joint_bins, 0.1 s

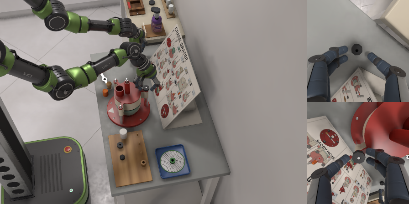R joints -28 25 62 -35 -66 -117, 613 2 158, -1 -1 -100, -90 44 0, 36, tips 0 -27 145, 12 25 147, -12 26 147. L joints 8 23 46 -25 -33 -142, 626 325 46, 0 0 -100, 87 49 0, 42, tips 0 30 146, 12 -30 147, -12 -29 146. Torso joints 800. Base. Camera 407 -1062 1570, 13 56 -82, 98 -20 2

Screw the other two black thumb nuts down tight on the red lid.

129 128 128 130 130 122 48 128 133 128 128 128 128 128 127 128 128 128 128 128 128 128 86 128 128 128 128 128 128 128 128 128 128 128 128 128
